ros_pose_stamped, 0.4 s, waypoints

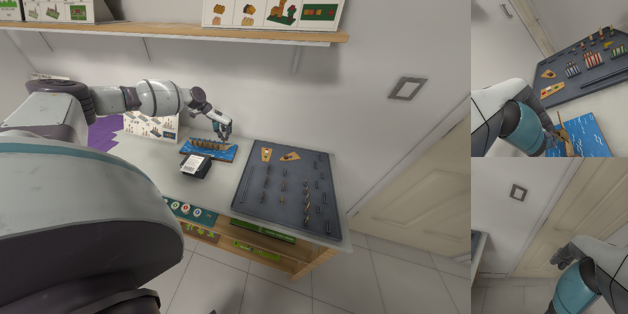R 648 -246 496, 0 0 -100, 100 0 0, 119, tips 21 -14 152, 30 130 154, 6 130 155. L 608 624 108, 4 -8 -100, -71 70 -8, 0, tips 21 -47 153, 25 -66 155, 9 -55 81. Base. Head 48 44. Camera 175 61 639, 49 53 -69, 74 -68 0
right_pose: {position: {x: 0.6481, y: -0.2462, z: 0.4962}, orientation: {x: -0.707, y: -0.707, z: -0.001, w: 0.001}}
right_gripper: {position: 0.1190}
right_thumb: {thumb_x: 0.0213, thumb_y: -0.0136, thumb_z: 0.1519}
right_index: {index_x: 0.0300, index_y: 0.1296, index_z: 0.1536}
right_middle: {middle_x: 0.0057, middle_y: 0.1303, middle_z: 0.1545}
left_pose: {position: {x: 0.6078, y: 0.6236, z: 0.1075}, orientation: {x: -0.384, y: 0.922, z: -0.044, w: 0.004}}
left_gripper: {position: 0.0000}
left_thumb: {thumb_x: 0.0214, thumb_y: -0.0473, thumb_z: 0.1530}
left_index: {index_x: 0.0248, index_y: -0.0661, index_z: 0.1549}
left_middle: {middle_x: 0.0088, middle_y: -0.0550, middle_z: 0.0813}
base: {forward: 0.0000, left: 0.0000, turn_left: 0.000}
head: {pan: 0.829, tilt: 0.767}

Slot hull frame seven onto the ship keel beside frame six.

left_pose: {position: {x: 0.6077, y: 0.6235, z: 0.0927}, orientation: {x: -0.384, y: 0.922, z: -0.044, w: 0.005}}
left_thumb: {thumb_x: 0.0223, thumb_y: -0.0524, thumb_z: 0.1515}
left_index: {index_x: 0.0257, index_y: -0.0609, index_z: 0.1530}
left_middle: {middle_x: 0.0088, middle_y: -0.0546, middle_z: 0.0820}
base: {forward: 0.0000, left: 0.0002, turn_left: 0.000}
